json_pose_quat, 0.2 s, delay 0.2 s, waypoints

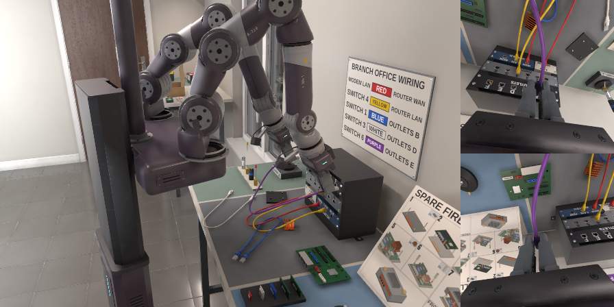R 356 -340 261, 41 -8 -91, 22 98 1, 12. L 422 -96 249, 44 -7 -90, 17 99 0, 12. Base. Camera -321 -1008 735, 45 81 -38, 87 -50 -2
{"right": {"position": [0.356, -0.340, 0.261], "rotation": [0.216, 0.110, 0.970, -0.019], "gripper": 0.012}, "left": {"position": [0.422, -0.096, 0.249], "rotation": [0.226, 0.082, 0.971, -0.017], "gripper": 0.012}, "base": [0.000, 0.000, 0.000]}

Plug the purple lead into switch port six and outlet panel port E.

{"right": {"position": [0.349, -0.361, 0.262], "rotation": [0.210, 0.123, 0.970, -0.026], "gripper": 0.000}, "left": {"position": [0.420, -0.153, 0.247], "rotation": [0.231, 0.068, 0.970, -0.018], "gripper": 0.000}}
